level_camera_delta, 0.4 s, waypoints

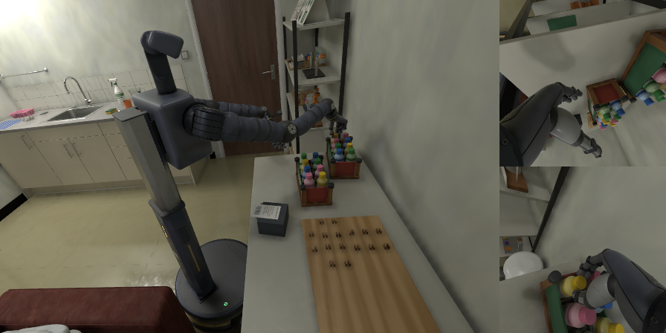R 391 617 1191, 0 100 0, 80 0 60, 28, tips 15 25 125, 24 68 126, 6 69 125, -10 40 66, -21 39 60. L 107 600 1197, 44 -7 -90, 4 -99 9, 96, tips 15 12 123, 21 -106 124, 4 -106 125, -13 -107 122, -28 -104 102. Base. Camera 1572, -7 54 84, 99 13 0

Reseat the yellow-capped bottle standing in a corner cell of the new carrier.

R500508500500500500480t501507498i500494499m500495499r500500500l500500500 L500500500
